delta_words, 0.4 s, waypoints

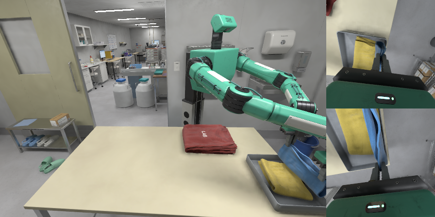R 633 530 428, 1 100 0, 100 -1 -9, 7. L 651 525 635, 1 100 -1, 100 -1 -9, 6. Base. Camera 679, -2 42 91, 100 4 0

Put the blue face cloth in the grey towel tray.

R left 60 down 58 away 6 tipnear 1 tipright 17 close 1 L left 60 down 59 away 5 tipnear 1 tipright 17 open 1 B500500500
